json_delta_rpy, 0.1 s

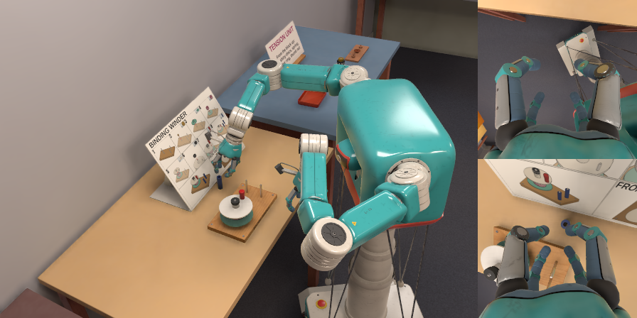R 526 -158 97, 35 6 -93, -84 -41 -35, 38, tips 0 -26 123, 25 0 123, 0 25 123, -25 0 123. L 292 170 209, 8 -3 -100, 30 -95 6, 69, tips 0 41 123, 41 0 123, 0 -41 123, -41 0 123. Base. Camera 481 1189 1216, -1 -78 -62, -100 7 -7

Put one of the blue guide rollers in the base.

{"right": {"position": {"x": 2.1, "y": -5.0, "z": -1.8}, "rotation": {"roll": 0.0, "pitch": -0.6, "yaw": 0.4}}, "left": {"grip": 0.56}}
